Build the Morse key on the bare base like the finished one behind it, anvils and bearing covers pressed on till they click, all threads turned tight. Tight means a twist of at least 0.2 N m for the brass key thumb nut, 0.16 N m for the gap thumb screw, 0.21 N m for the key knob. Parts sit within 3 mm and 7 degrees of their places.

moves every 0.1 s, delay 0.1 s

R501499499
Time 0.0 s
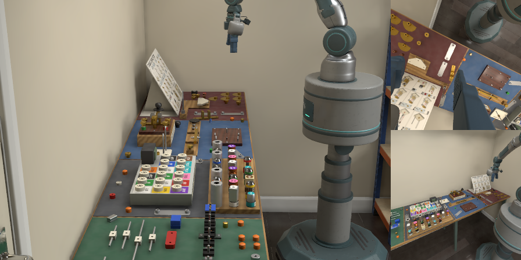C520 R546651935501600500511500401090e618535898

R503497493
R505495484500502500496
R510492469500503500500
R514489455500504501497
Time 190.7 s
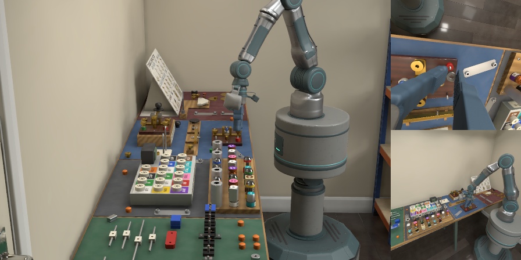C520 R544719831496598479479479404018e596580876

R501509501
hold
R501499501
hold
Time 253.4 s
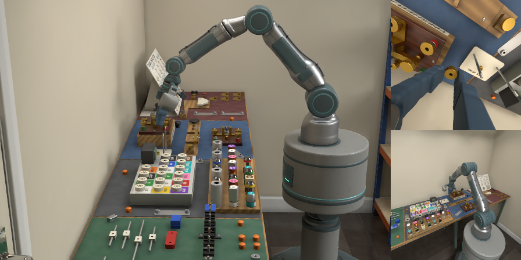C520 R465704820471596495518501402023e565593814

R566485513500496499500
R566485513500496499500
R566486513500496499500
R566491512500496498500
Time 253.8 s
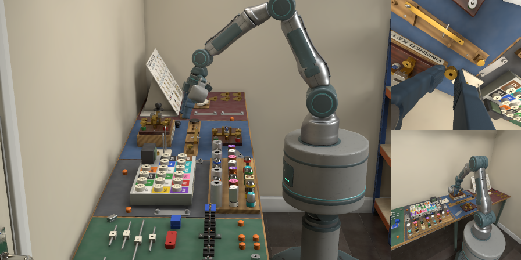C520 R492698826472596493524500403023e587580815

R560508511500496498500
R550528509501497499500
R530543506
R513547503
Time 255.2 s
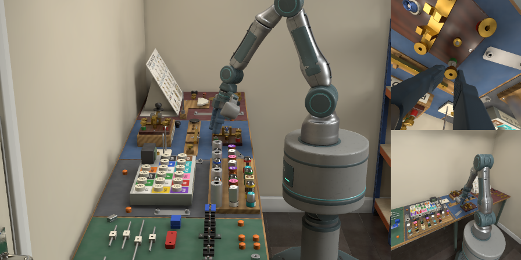C520 R520718831474596492530500405023e592579819

R500504501
R500504500
R500504500
R501503500
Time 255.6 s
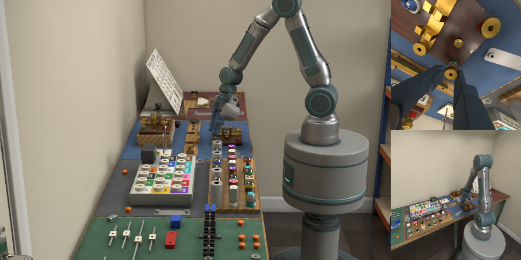C520 R520720831474596492531500405023e590580820

hold
R501501499
hold
hold
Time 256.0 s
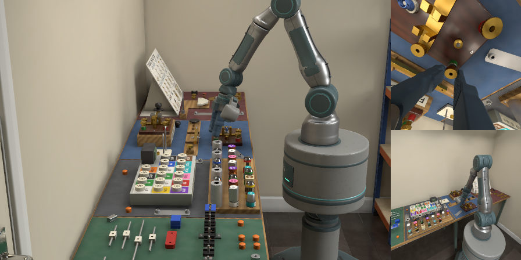C520 R520721831474596491530500405023e589580820

R499501500500513501500
R497501501500527501500
R497501502500531500500
R497501502500528500500
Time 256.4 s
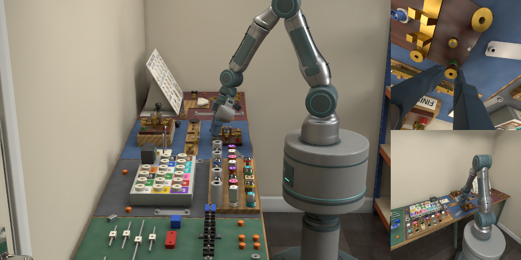C520 R519721832473596500501500400023e589580818

R498501502500526501510
R498500501500518501507
R499500500499508501500
R500500500
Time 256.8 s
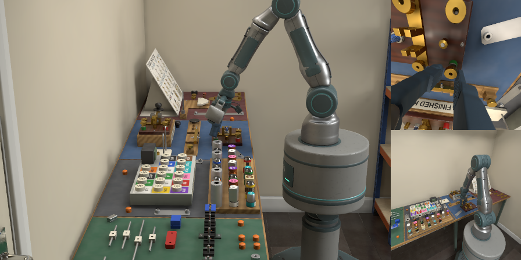C520 R518721833473596507476500403031e588580816

hold
hold
R501498498
R501494498500499499500
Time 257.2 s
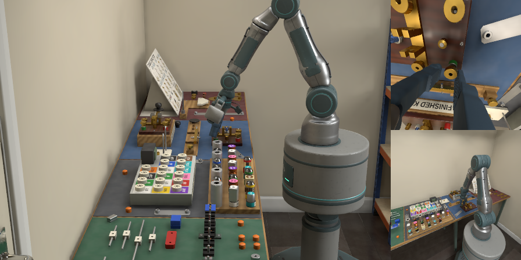C520 R518721833473596506475500403031e588580817

R502490498500496498500
R504489498500487494500
R507492498499478488500
R509495498500472485500
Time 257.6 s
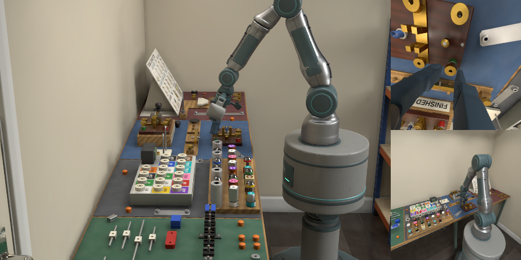C520 R519718832478598503488501401031e590579816

R509496499501471485500
R508496499501477488500
R506497499501485492500
R504498500501492496500
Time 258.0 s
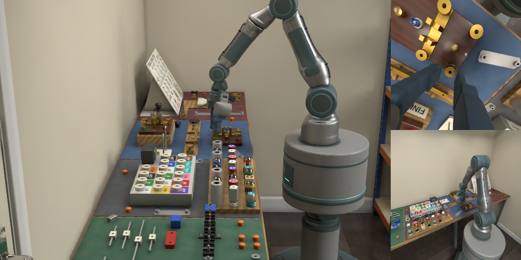C520 R522717832497600499525500403031e587581817

R502498500501497498500
hold
hold
hold
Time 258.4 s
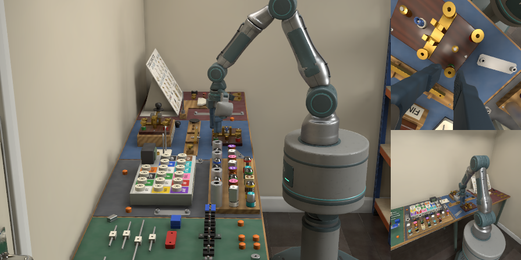C520 R522716832500600500529500404031e586581817

hold
R500505499
R500511499
R501514499
R501511500500500501495
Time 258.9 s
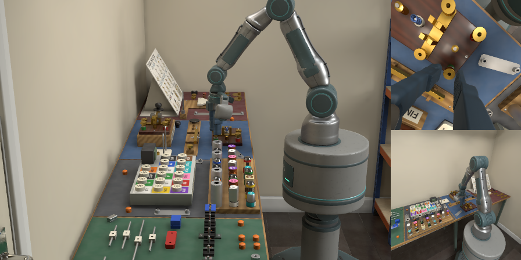C520 R522720831500600500529500404031e582583818

R501506500
R500501501
R499498504
R498498506
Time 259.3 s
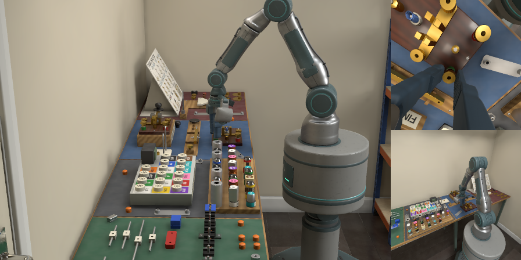C520 R522722832500600500529500404026e581583818

R492499503
R487499500
R491499493
R501499489
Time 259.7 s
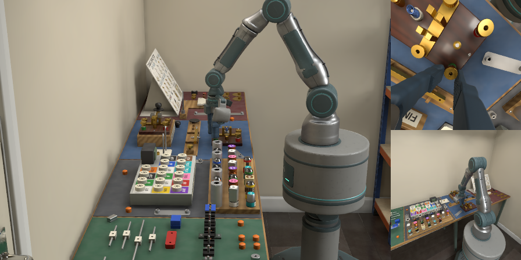C520 R519722831500600500529500404026e579584818

R516499494
R526499502
R522499510
R507499512
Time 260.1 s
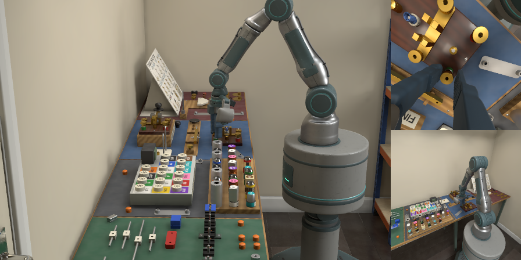C520 R525722832499600500529500404029e583583818

R487499505
R474499496
R480499490
R497499488
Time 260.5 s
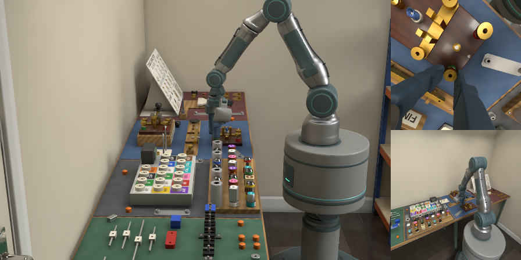C520 R520722831500600500529500404026e580584819

R517499494
R526499502
R521499510
R506499512
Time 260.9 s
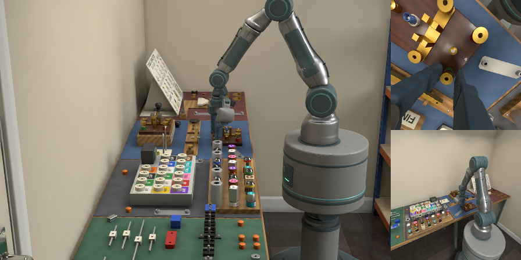C520 R525722832499600500529500404029e582583818

R487499505
R474499496
R480499490
R497499488
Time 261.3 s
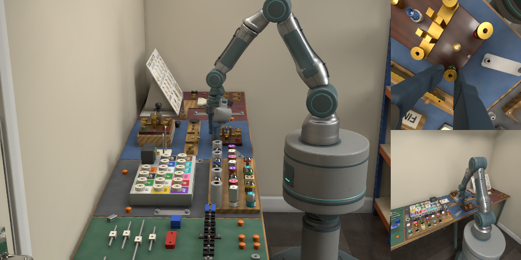C520 R520723831500600499529499404026e580584819

R517499494
R526499502
R521500510
R506500512
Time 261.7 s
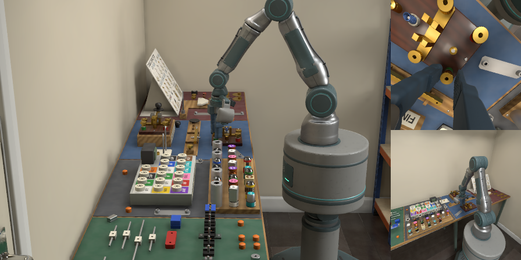C520 R525723832499600500529500404027e583582818

R487499505
R475499496
R480499490
R497499488
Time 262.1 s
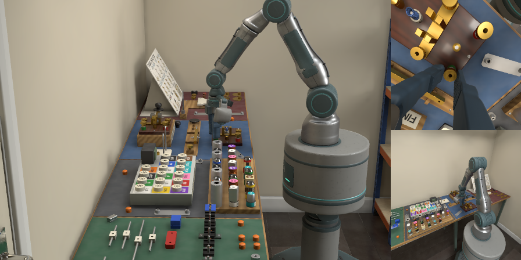C520 R520723831500600500529500404026e580584819

R517499494
R527499502
R521499510
R506499512
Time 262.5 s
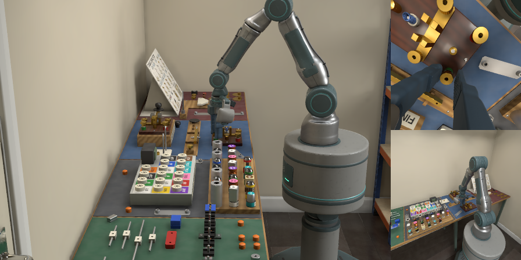C520 R525723832499600500529500404027e583582818

R487499505
R475499496
R480499490
R497499488
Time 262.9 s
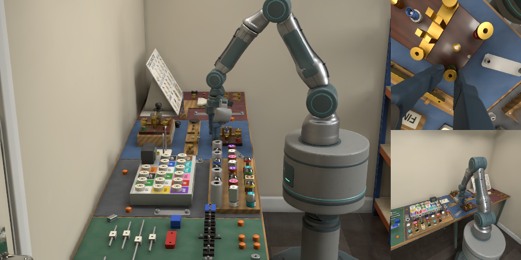C520 R520723831500600500529500404026e580584819

R517499494
R526499502
R521500510
R506499512
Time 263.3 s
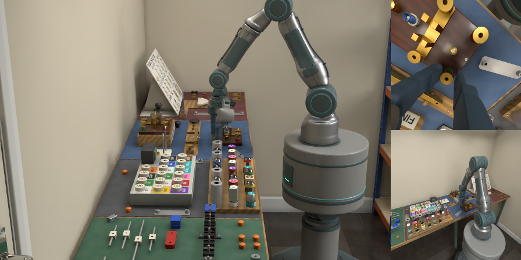C520 R525723832499600500529500404027e583582818

R487499505
R474499498501500500500
R477499498
hold
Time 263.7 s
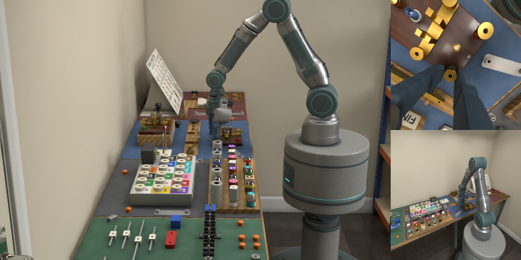C520 R520723831500600500530500404026e580584819

R496498504
hold
R499498503
R502498497
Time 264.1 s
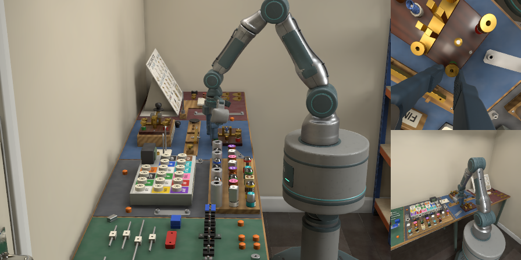C520 R519723831500600500529500404026e578585818

R507498491
R518499494
R526500502
R521500510
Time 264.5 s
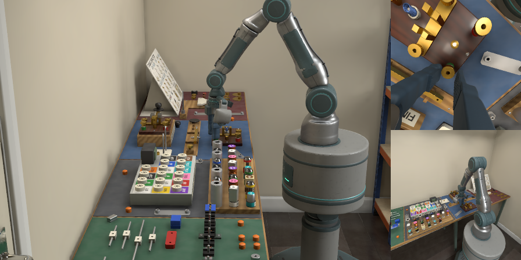C520 R523723831499600501529501404030e582583818

R506499512
R487499505
R475499496
R480499490
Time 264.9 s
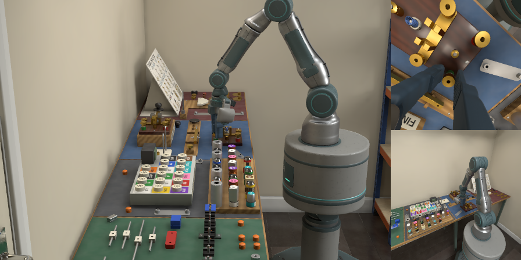C520 R523723832500600500530500405026e581583819

R497499488
R517499493
R526499502
R522499510
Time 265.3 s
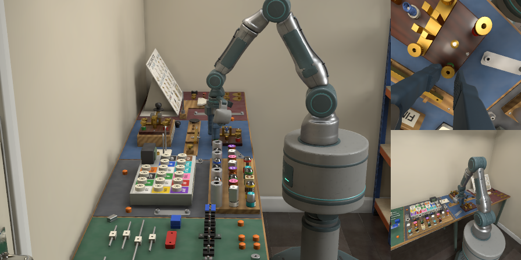C520 R522723830499600501530501405030e580584817

R506499512
R487500505
R474500496
R480499490
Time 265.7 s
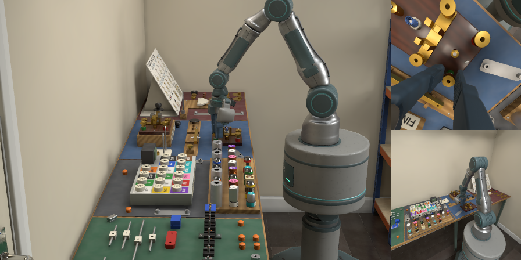C520 R521723832500600500530500405026e579584819

R496499488
R516499493
R527499502
R523499510
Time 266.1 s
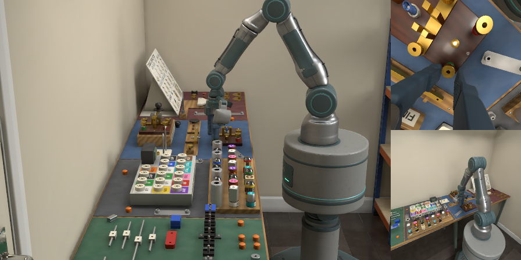C520 R522723830499600501530501405030e580584817

R507499512
R488500505
R475499496
R479499490
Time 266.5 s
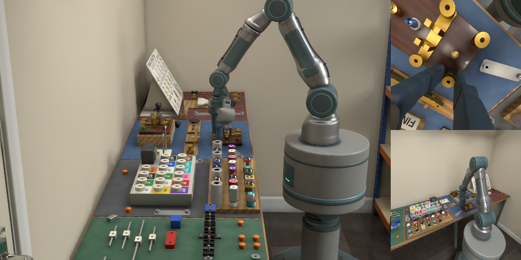C520 R523723832500600500530500405026e581583819

R494499487
R516499493
R526499502
R523499510
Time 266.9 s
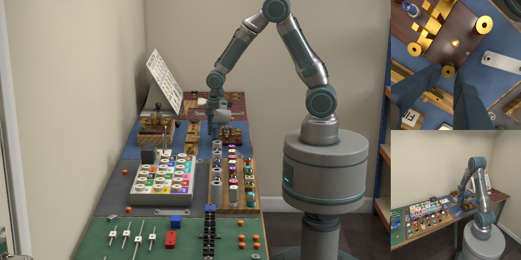C520 R522723830499600501530501405030e580584817

R508499512
R488500505
R475499496
R479499490
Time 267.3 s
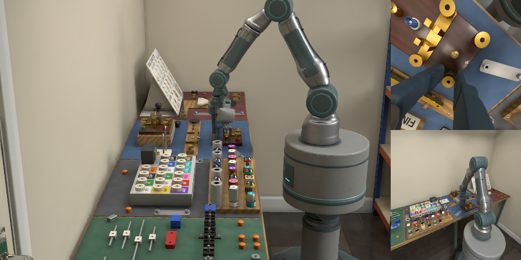C520 R522723832500600500530500404026e580584819

R495499487
R516499493
R526499501
R518499505
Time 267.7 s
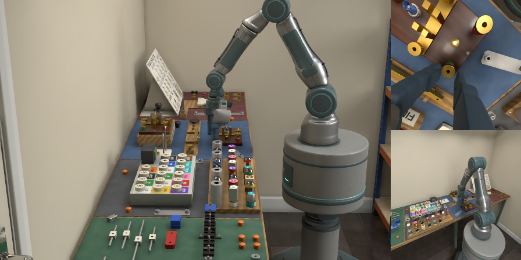C520 R523723831499600501530501405030e582583818

R499499503499501499470
R493500501
R496500500500500500500
hold
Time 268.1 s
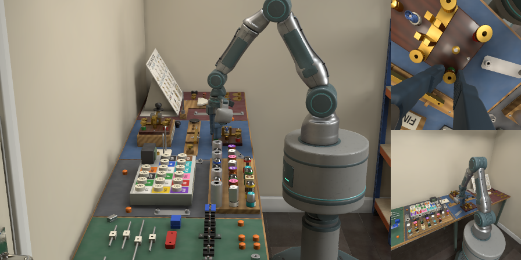C520 R522723832500600500529500404024e580584818

hold
R500498499500503500500
R500498499500507500500
R499499498500515500500
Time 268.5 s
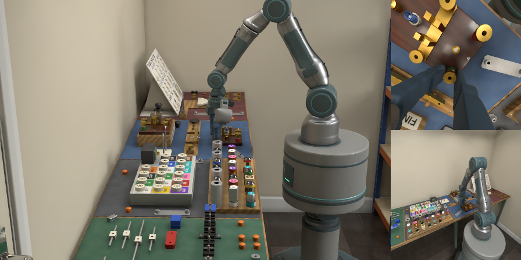C520 R522723832500600500526500404024e580584819

R499499498500522501500
R499499499500526501500
R499498499500527500500
R499498499500525500500
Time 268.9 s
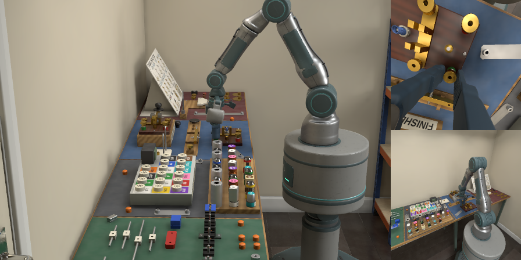C520 R521723832500600500491500400024e580584818

R499499499500521500500
R500499499500518500500
R500499499500515500500
R500499499500510500500
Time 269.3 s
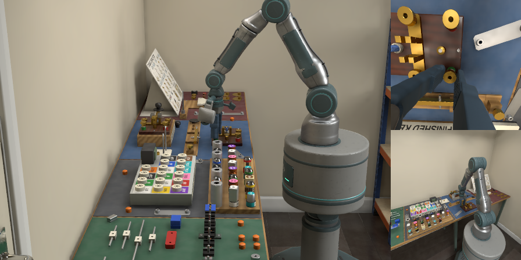C520 R520723832500600501468501405024e579584818

hold
hold
R501499499500508501500
R500499499500515501500
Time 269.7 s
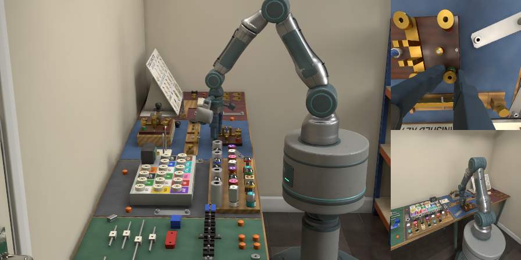C520 R520723832500600501462501407024e579584818

R500499499500512500500
hold
hold
R500498499500508501500
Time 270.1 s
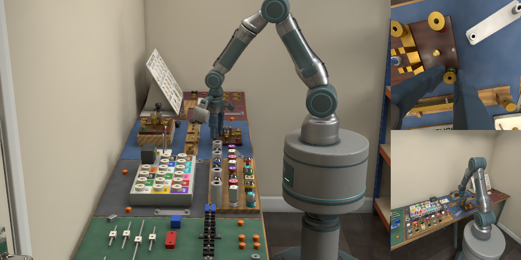C520 R520723832500600501450501413024e579585819

R499498499500514501500
R499498499500511500500
R500499499500505500500
hold
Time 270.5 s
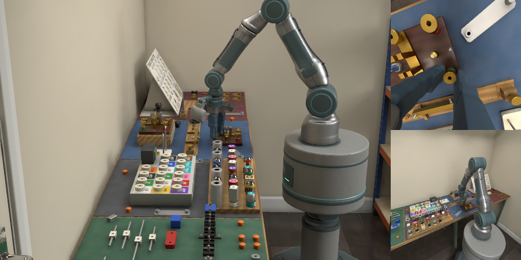C520 R520723833500600501439501421023e579585819

hold
R501498498500498500500
R501498498500495500510
R501498498500495500507
hold
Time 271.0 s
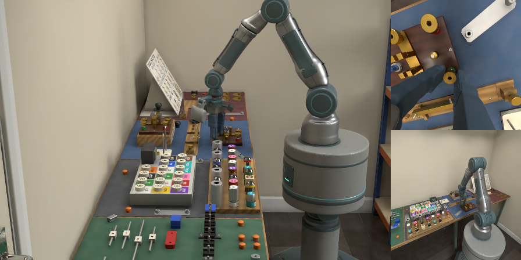C520 R520723833500600501442501419023e579585819

hold
hold
R500499499
R500496498
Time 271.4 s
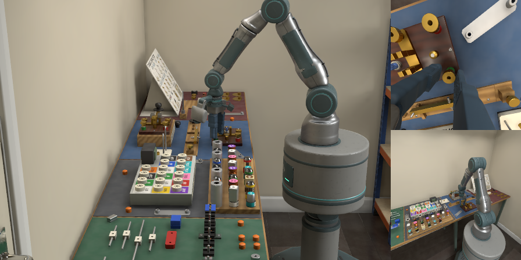C520 R519723832500600501443501418030e579585818

R500487499
R498478502500504501497
R489474514500517501500
R478475528500532500495
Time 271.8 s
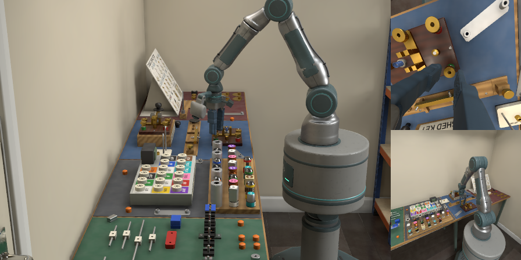C520 R518717833500600501439500421030e582583818

R469484539499543499500
R465494543500548500500
R467499541501546500500
R472501535501539501500
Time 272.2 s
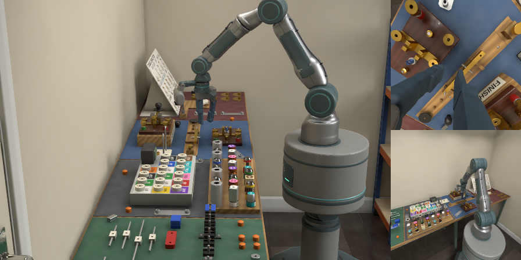C520 R505712849501600500404501472025e577586824

R482506522501526501500
R492511511501513501497
R498508502
hold
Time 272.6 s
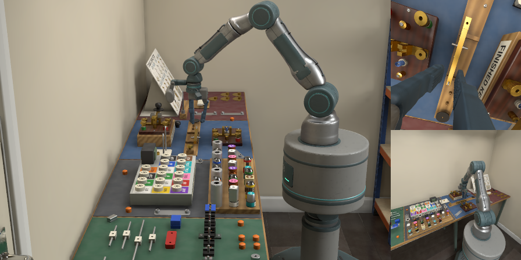C520 R498716858501600500400501505024e569593830

R501499499
R501499499500500500500
hold
hold
